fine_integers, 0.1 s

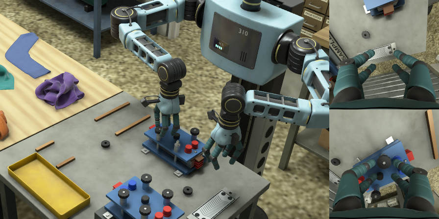R 416 -10 112, 0 0 -100, -50 -87 0, 35, tips 19 -26 131, 19 25 131, -19 24 131, -19 -25 131. L 434 230 144, 0 0 -100, -96 29 0, 39, tips 18 28 131, 19 -28 131, -19 -27 131, -19 27 131. Base. Camera 1442 819 1125, -63 -52 -58, -68 73 9
41631,-976,11236,30345,-8054,-63,3479,1874,-2557,13099,1857,2542,13107,-1857,2435,13084,-1857,-2452,13093,43411,22956,14446,18666,-25250,-21,3900,1817,2753,13105,1857,-2766,13090,-1857,-2694,13081,-1857,2716,13069,0,0,0

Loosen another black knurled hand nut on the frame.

42456,-200,11182,26216,-17281,-81,3497,1877,-2523,13104,1857,2531,13113,-1857,2470,13091,-1857,-2485,13100,43414,22950,14447,18667,-25249,-18,3858,1817,2764,13104,1857,-2732,13084,-1857,-2642,13094,-1857,2694,13065,-10,12,2
